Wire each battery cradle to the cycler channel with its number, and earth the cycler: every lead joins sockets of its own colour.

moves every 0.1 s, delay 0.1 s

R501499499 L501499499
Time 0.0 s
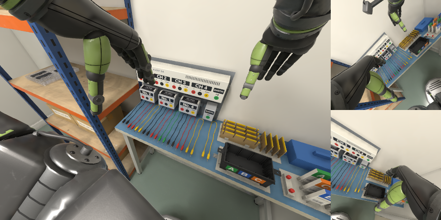C542 R549537317500600500563500578096t515488623i521606624m504606625r487607622l472604602e587501241 L481530298500600501438501422096t515512623i521394624m504394625r487393622l472396602e395511289 E539542

Rm500498500
Ri498500500m500481499r500489501l500498501
Ri496500500m500456485r500458494l502476507
Ri495500500m502445462r502437467l506446496
R500499498m502458456r503449447l507439468 L500499498
Ri498500500m502482469r502476456l505461455
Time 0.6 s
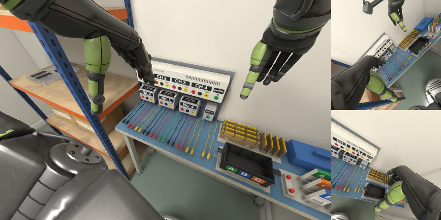C542 R549537317500600500563500578076t515488623i517605624m505553600r488551603l476563606e587501241 L481530298500600501438501422096t515512623i521394624m504394625r487393622l472396602e396511289 E539542

Rr501496479l501489465
Rm500499494l500501483
Rt500501500i500499500m500500495r500501495 Lt500499500i500501500m500501500r500501500l500501500
Rt500511501i500489501r500501496l501500497 L502503502497502501500t500489501i500512501m500512500r500512500l500509505
Rt500514501i500488501 L503510508493505501500i500513501l500508504
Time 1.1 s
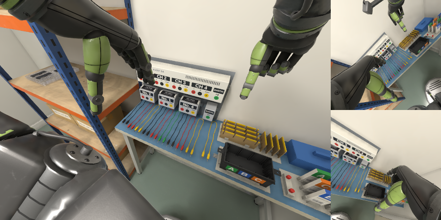C542 R549537316500600500563500578070t515489623i516604624m506544575r490540568l478539561e587501241 L481530298500600500437500422096t515511623i521396625m504395625r487394622l472397603e395511289 E539542

Rt500515501i500485501 L506523517485509501500t500485501i500513500m500512500r500512500
Rt500513500i500486500 L509537526476513500500t500487500i500512500m500512500r500512500l501511503
Rt500513500i500487500 L514548530470515496500t500487500i500512500m500512500r500512500l500513502
Rt500513500i500488500 L520553529468513490500t500488500i500512500m500512500r500512500l500513501
Rt500512500i500488500 L524557522467511487500t500488500i500512500m500512500r500512500
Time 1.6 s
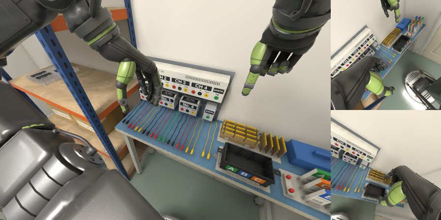C542 R549537317500600500563500578039t515509624i516583625m506544574r490540566l479539560e587501241 L485545307498595468424478439062t515492624i521416625m504414625r488414622l473414610e397525309 E539542

Rt500510500i500488500 L525560513467510486500t500490500i500512500m500512500r500512500l500508499
Rt500509500i500488500 L520562502467509486500t500491500i500512500m500512500r500512500l500510500e511591514
Rt500509500i500489500 L511563494467508486500t500491500i500512500m500512500r500512500l500511500e511596496
Rt500510500i500495500 L499562489468505487500t500490500i500505500m500512500r500512500l500512500e506591474
Rt500506500i500497500 L489559486469501488500t500489500i500506500m500506500r500505500l500505500e500577456
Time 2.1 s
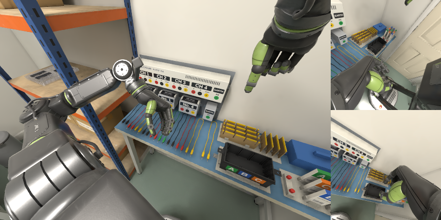C542 R549537316500600500563500578014t515525625i516565626m506544574r490540566l479539560e587501240 L495576311506556418409470473028t515476625i521434626m504432626r487432622l473430609e403570320 E539542

Rt501514496i502484495m500500499r500500498l500500498 L481558483469497489500t500496500m500504500r500504500l500505500e494562442
Rt500503499i500496499m501500500r500500499l500500499 L472561478468493488500t500496500m500502500l500502500
Rt501517494i502484494m500500498r500500498l500500498 L465562473468488488500t500495498i500504499m500503499
Rt499496502i499507503m500500501r500500501l500500501 L461560469469484488500t500498500i500501500m500501500
Rt500503499i500497499m500500499r500501500l501500500 L461557464471481488500
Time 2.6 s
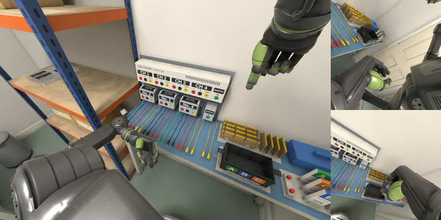C542 R549537316500600500563500578000t516540622i517551622m506544573r490540565l479539558e587501241 L482611299524491403405480478009t515465624i521442625m504441625r487440622l472438609e400602287 E539542

Rt500493502i499508502m500500501r500500501l500500501 L463554458474479487500
L467551454476477487500
L476547453478475487500
L485539457482478489500
L494527469488484492500
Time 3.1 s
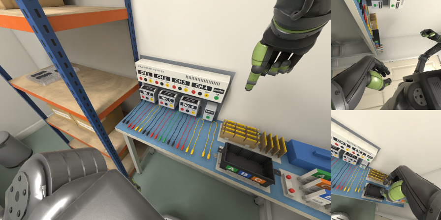C542 R549537316500600500563500578003t515533624i516560625m506544574r490540566l479539559e587501241 L466636278551443436417485447010t515466625i521441626m504441626r487440622l472438609e406608247 E539542

L500515483493491495500
L502506494
hold
L501499501
hold
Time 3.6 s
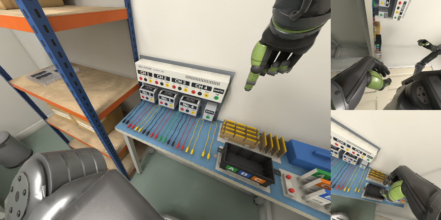C542 R549537317500600500563500578004t516533624i516560625m506544574r490540566l479539559e587501242 L465642272554434448423485439010t515466625i521441626m504441626r487440622l472438609e413611239 E539542

hold
hold
R503499499
L501498500
R502499499
hold
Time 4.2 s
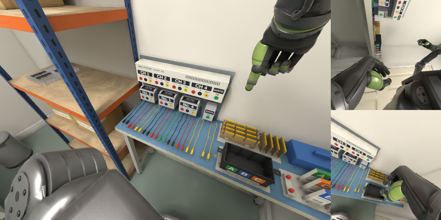C542 R550537317500600500563500578004t516533624i516560625m506544574r490540566l478539559e587501241 L465641272554434448422485439010t515466625i521441626m504441626r487440622l472438609e413611239 E539542

hold
R501500499
R500501499500500502500
R496504499500499506500
R492507499499499511500
R488510498499499515500e510508500
R483510498499498520500e512510498
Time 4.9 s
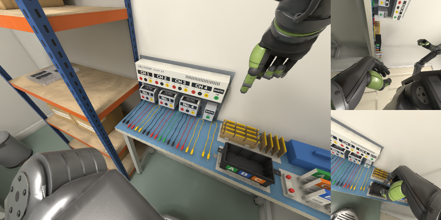C542 R546539316488599499561508578004t516533624i516560625m506544574r490540566l479539559e589503242 L465641272554434448422485439010t515466625i521441626m504441626r487440622l472438609e413611239 E539542

R479510497498499525500e515514499
R476508495497500530500e518519499
R473504493496501534500e520522498
R471498491495502538500e522525497
R472489491494505542500e523528495
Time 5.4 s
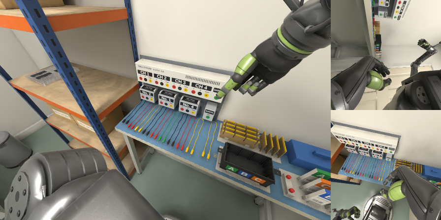C542 R531542314440580494548541577004t516533624i516560625m506544574r490540566l479539559e597511241 L465641272554434448422485439010t515466625i521441626m504441626r487440622l472438609e413610239 E539542

R476480491492507546500e524531493
R483472492489509550500e524535491
R492463494486510553500e524538489
R505457497483512555500e523540486
R521454502479514557500e522541482
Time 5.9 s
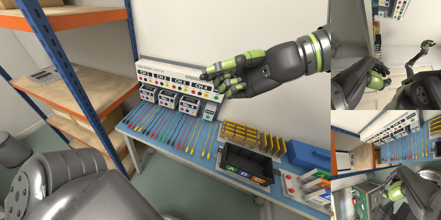C542 R520525310400503500502580560004t516533624i516560625m506544574r490540566l479539559e609528237 L465641272554434448422485439010t515466625i521441626m504441626r487440622l472438609e413611239 E539542

R539456507476515559500e520543479
R556462512473516561500e518546476
R571474516471516561500e515545473
R583491518469516561500e512542470
R592510518466516561500 L501500500
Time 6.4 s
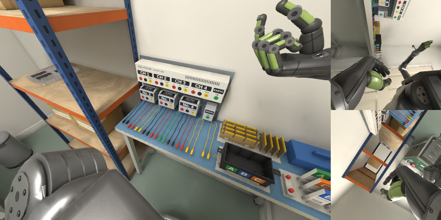C542 R549503318453424545429563532004t516533624i516560625m506544574r490540566l479539559e619549226 L465641272554434448422485439010t515466625i521441626m504441626r487440622l472438609e413611239 E539542

R595531514465516561500
R592551508464516560500
R584570501464515558500
R574585491464516557500e498527460
R559594479463516556500e495526461
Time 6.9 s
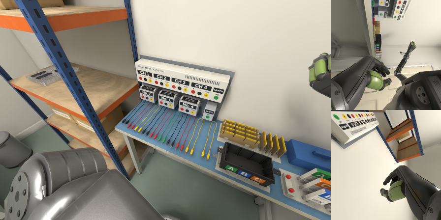C542 R600530324542472586409487540004t516533624i516560625m506544574r490540566l479539559e622567206 L465641272554434448422485439010t515466625i521441626m504441626r487440622l472438609e412611239 E539542

R545593469465515558500e494519462
R532581463470515560500
R522565460476516559500
R513551460479517556500
R505541461481518553500e495499475
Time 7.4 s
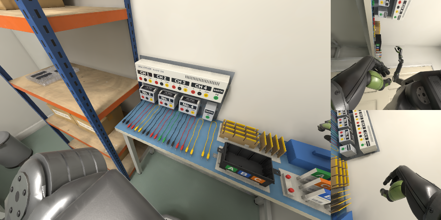C542 R619577305537568563466447578004t516533624i516560625m506544574r490540566l479539559e619575186 L465641273554434448422485439010t515466625i521441626m504441626r487440622l472438609e413611240 E539542

R500534463483519549500e494500477
R496528464484519545500e494498478
R493522466484518541500e495495479
R491517468485517537500e496492483
R490512471486516533500e496493484
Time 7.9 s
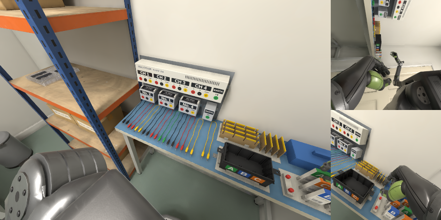C542 R616594285480592534533474591004t516533624i516560625m506544574r490540566l479539559e616574173 L465642273554434447422485439010t515466625i521441626m504441626r487440622l472438609e413611240 E539542

R490508475487514529500e496494487
R490506478488513525500e497493490
R491504481489511521500e497494490
R492502484490509518500e498495494
R493501488492507514500e498496495
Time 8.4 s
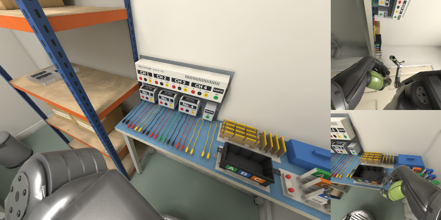C542 R609597271444580524557516580004t516533624i516560625m506544574r490540566l479539559e614570166 L465641273554434447422485439010t515466625i521441626m504441626r487440622l472438609e413611240 E539542

R495500492494506510500e499497497
R496500495496504507500e499499497
R498500498498502504500
hold
hold
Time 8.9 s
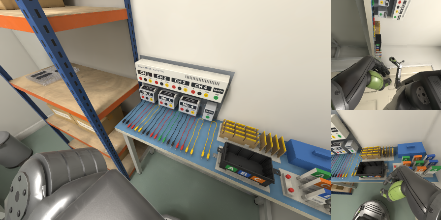C542 R607597268435573523560531574004t516533624i516560625m506544574r490540566l479539559e614568164 L465641273554434447422485439010t515466625i521441626m504441626r487440622l472438609e413611240 E539542

R500499501
hold
B500501500
B500505502
B500513506
B500521509
B500530512
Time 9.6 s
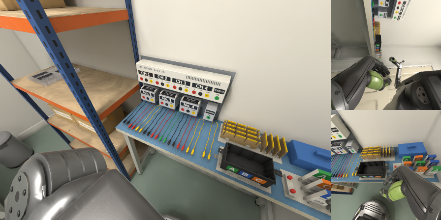C542 R607597268435572523560531574004t516533624i516560625m506544574r490540566l479539559e612568165 L464641273554434447422485439010t515466625i521441626m504441626r487440622l472438609e411611241 E539542

B499537516
B499544519
B499550521
B499556523
B499560526
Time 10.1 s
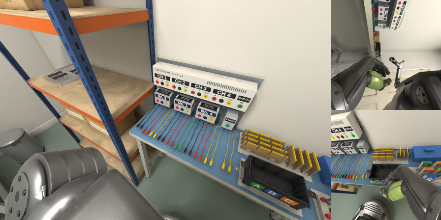C542 R606597268435573523560531574004t516533624i516560625m506544574r490540566l479539559e613568164 L464641273554434447422485439010t515466625i521441626m504441626r487440622l472438609e412611240 E539542

B498564527
B498567528
B498569529
B498570530
B498570530
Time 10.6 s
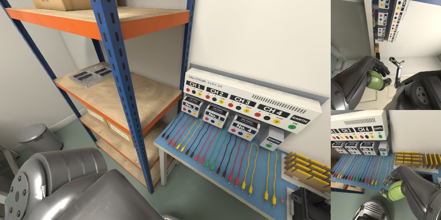C542 R607597268435573522560531574004t516533624i516560625m506544574r490540566l479539559e611568167 L465641273554434448422485439010t515466625i521441626m504441626r487440622l472438609e409611241 E539542

B498569529
B499567529
B499564527
R500500500 B499559526
B498554523
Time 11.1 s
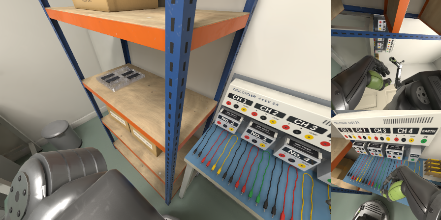C542 R607597267435573522560531574004t516533624i516560625m506544574r490540566l479539559e612568166 L465641272554434448422485439010t515466625i521441626m504441626r487440622l472438609e410611241 E539542

B499549521
B499543518
B499536516
B499529512
B500521509
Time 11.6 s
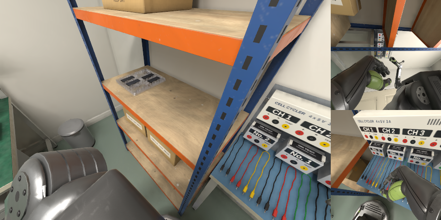C542 R607597267435573522560531574004t516533624i516560625m506544574r490540566l479539559e614568163 L465641272554434448422485439010t515466625i521441626m504441626r487440622l472438609e413611239 E539542

B500513505
hold
hold
B500500500
E490501
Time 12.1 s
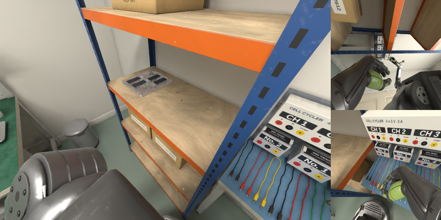C542 R607597267435573522560531574004t516533624i516560625m506544574r490540566l479539559e614568163 L465641272554434447422485439010t515466625i521441626m504441626r487440622l472438609e413611239 E539542

E466505
E432509
E400513
E378516
E371517
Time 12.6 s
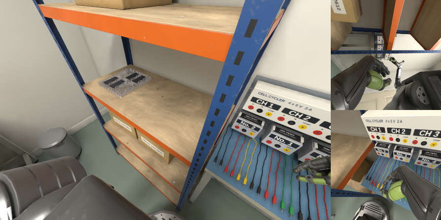C544 R596597291432573507542531585004t516533624i516560625m506544574r490540566l478539559e626567191 L456641264564434461438485423010t515466625i521441626m504441626r487440622l472438609e413610220 E526544

E382516
E408512
E445507
hold
hold
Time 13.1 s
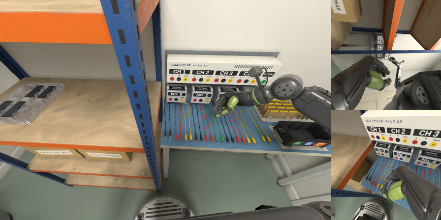C548 R547595335438573469489531595004t516533624i516560625m506544574r490540566l479539559e626566267 L444639237575434502489485402010t515466625i521441626m504441626r487440622l472438609e431609177 E493548

hold
hold
hold
hold
R502507503501495500500
R506517505503488500500
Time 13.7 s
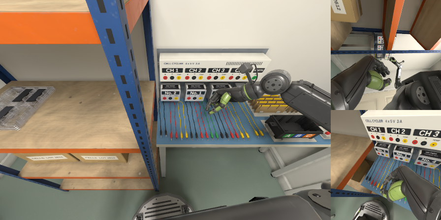C549 R544595337440573467485530594004t516533624i516560625m506544574r490540566l479539559e625566271 L444639235575434504492485401010t515466625i521441626m504441626r487440622l472438609e433608175 E491549

R510528508505478502500
R513536510507468503500
R514542512508461504500
R513544511508457506500
R510545509507454507500
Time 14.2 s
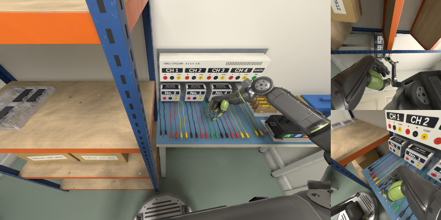C548 R551613340458575448438519576004t516533624i516560625m506544574r490540566l479539559e618578277 L444639235575434504492485401010t515466625i521441626m504441626r487440622l472438609e433608175 E491549

R507543508506454507500
R504540506504455505500
R502536504501457502500
R501528503500469500500
R501521502501482499500
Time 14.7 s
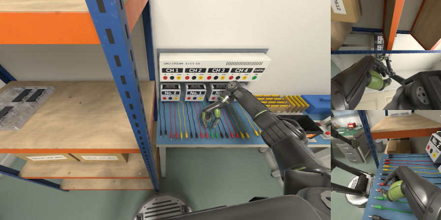C549 R555635342499576435401506509004t516533624i516560625m506544574r490540566l478539559e593589300 L444639235575434504492485401010t515466625i521441626m504441626r487440622l472438609e433608174 E491549

R502512500
R501504499501498499500
hold
hold
hold
hold
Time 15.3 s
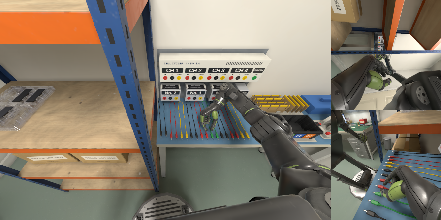C549 R556640343506576436400507499004t516533624i516560625m506544574r490540566l479539559e585588305 L444639235575434504492485401010t515466625i521441626m504441626r487440622l472438609e433608174 E491549

R499500500
R498500500
hold
hold
hold
R497505496500502500500
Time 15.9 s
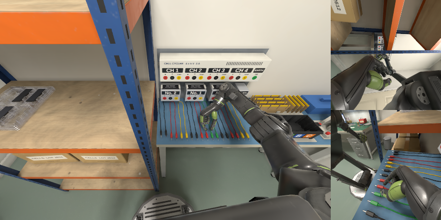C549 R556640343506576436400507499004t516533624i516560625m506544574r490540566l479539559e585588305 L444639235575434504492485401010t515466625i521441626m504441626r487440622l472438609e433608174 E491549

R495511493500503500500
R497513494
R499511498500501500500
R499510500
R499507500
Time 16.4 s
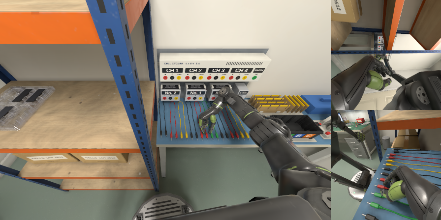C549 R554645341504576435400507502004t516533624i516560625m506544574r490540566l478539559e585591303 L444639235575434504492485401010t515466625i521441626m504441626r487440622l472438609e433608174 E491549

R499503500
R500501500
Ri499501501
hold
Ri499502501
R500502500
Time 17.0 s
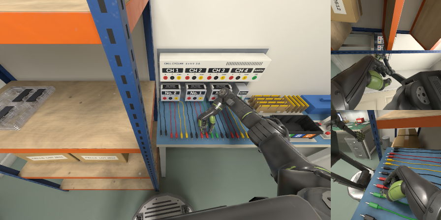C549 R554647341504576435400507502004t516533624i516559625m506544574r490540566l479539559e584591304 L444639235575434504492485401010t515466625i521441626m504441626r487440622l472438609e433608174 E491549

R501504500
Ri499503501
hold
Ri498504501
R501504499i498505501
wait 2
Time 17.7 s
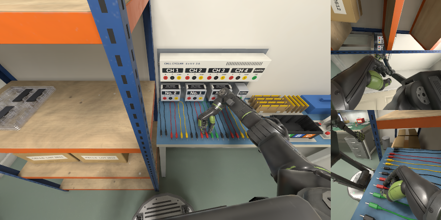C548 R554647341504576436400507502003t516533624i516558625m506544574r490540566l479539559e584591304 L444639235575434504492485401010t515466625i521441626m504441626r487440622l472438609e433609175 E491549

R501502500i498506501
R501501500t499504500i499499501
Ri500497500
Ri501495500
Rt501503499i501495498
Rt501511496i502488495m500500498r500501498l500500498
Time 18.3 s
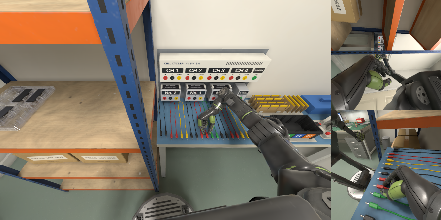C549 R554647341504576435400507502001t515534625i516557626m506544574r490540566l479539559e584591304 L444639235575434504492485401010t515466625i521441626m504441626r487440622l472438609e433608174 E491549

Rt502518493i503482492m500500497r500500497l501500497
R501501499t502519493i503482492m500500497r500500497
Rm500500497r500500497l501501497
Rm500500497r500500497
Rm500500497r500500497l500500498
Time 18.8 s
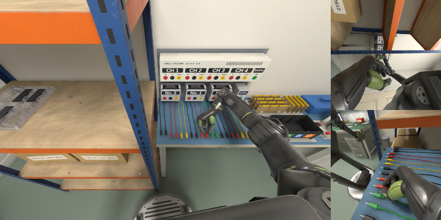C549 R554647341504576435400507502000t515535624i516556625m506544570r490540562l479540556e584592304 L444639235575434504492485401010t515466625i521441626m504441626r487440622l472438609e433608174 E491549

Rm500500497r500500497l500500498
R501499500
R501492500500501500500m500500497r500501497l500501498
R500484501500504500500t502516494i503485494m500500497l500501498
R499481502500517500500t501510497i501491497m500500497e526499485
R499482503500530500500t501508498i501493498m500500497r499501499l500501499e539502471
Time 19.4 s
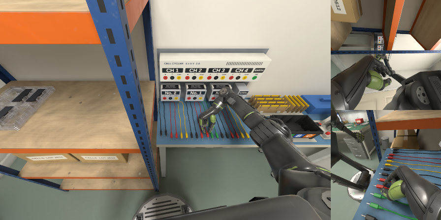C549 R554644341502576435400507505000t515535624i516556625m506544566r490541557l479541552e586591303 L444639235575434504492485401010t515466625i521441626m504441626r487440622l472438609e433608174 E491549

R499484504500538500500i501491497m500501498e543504460
R498485505500542500500t501511497i502489496r499501499e542502456
R496486506500543500500t502513496i502487495r500502499e540497454
R495488507500542500500t502515495i502485494
R493489508496541497500t502517494i503483493
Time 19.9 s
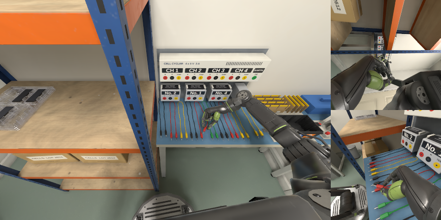C549 R551636345462576448425508566000t515535624i516556625m507545563r490542556l478542551e607592284 L444639235575434504492485401010t515466625i521441626m504441626r487440622l472438609e433609174 E491549

R493491510490540495500t502518493i503482492
R492493511487539495500
R492494512486538496500
R492495512485538499500
R492495513484539501500
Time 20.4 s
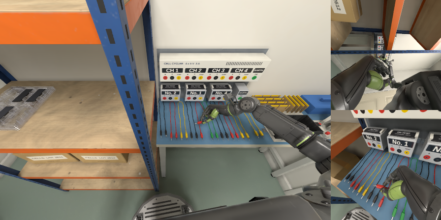C549 R548632350440574470481523595000t515536624i516556625m507545563r490543556l478542551e617585274 L444639235575434504492485401010t515466625i521441626m504441626r487440622l472438609e433609175 E491549

R491497514484539503500
R491498515485539505500
R492499515486539507500
R492499516487540509500
R492500515488540510500
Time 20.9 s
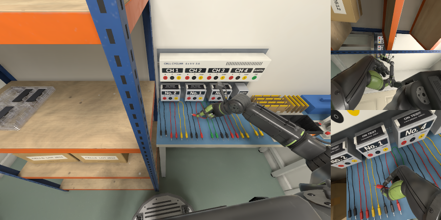C549 R543629359424564501546553572000t515536624i516556625m507545563r490543556l478542551e613588278 L444639235575434504492485401010t515466625i521441626m504441626r487440622l472438609e433609174 E491549

R492501516490539512500
R492502516492539514500t502516494i503484494
R492503517494539514500t502510497i502490497
R492503520496535513500t501507498i501493498e474520509
R492503524498529512500i501492497e471520509
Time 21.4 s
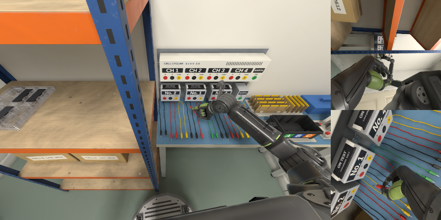C549 R539630369427550547564575519000t515536624i516557625m507545563r490543556l478542551e602600281 L444639235575434504492485401010t515466625i521441626m504441626r487440622l472438609e433609174 E491549

R495503524499518508500e470518508
R497503521500507503500t501508497i501490496
R499502514i501492497
Rt501508498
hold
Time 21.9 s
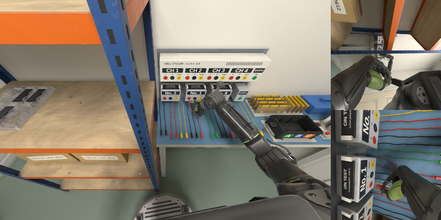C549 R537631380437543565557582500001t515535624i516556625m507545563r490543556l478542551e590606286 L444639235575434504492485401010t515466625i521441626m504441626r487440622l472438609e433609174 E491549

hold
hold
R501500502
R501500503
R500500505
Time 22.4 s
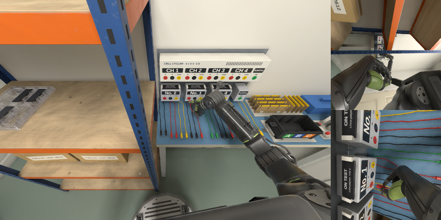C549 R537632381438544565557582500001t515535624i516557625m507545563r490543556l478542551e590606286 L444639235575434504492485401010t515466625i521441626m504441626r487440622l472438609e433609174 E491549

R500500505
R500499506
R500499506
hold
hold
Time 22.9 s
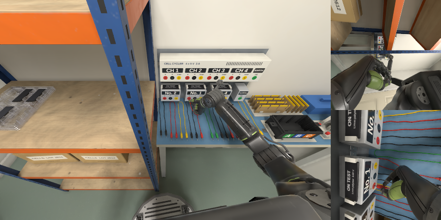C549 R538632383437543565557582500001t515535624i516557625m507545563r490543556l478542551e589606288 L444639235575434504492485401010t515466625i521441626m504441626r487440622l472438609e433609174 E491549

Rt503510497i502490497
Rt503512496i502488496
R499499501499501500500t503516494i503484494
R498499503497503500500t504523490i504477489
R497498504494505500500t504525488i505474487
